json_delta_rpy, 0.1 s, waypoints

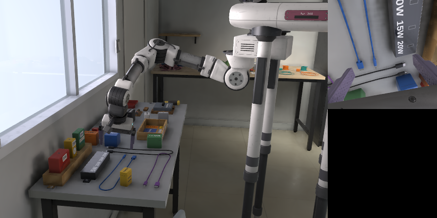R 607 379 905, 23 -25 -94, 91 38 12, 110. Base. Camera -95 1400 1400, 42 -86 -27, -90 -44 1

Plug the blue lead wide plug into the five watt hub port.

{"arm": {"position": {"x": -6.1, "y": -11.2, "z": 6.0}, "rotation": {"roll": -5.6, "pitch": -0.5, "yaw": -2.0}}, "base": {"forward": 0.0, "left": -0.2, "turn_left": 0.0}}
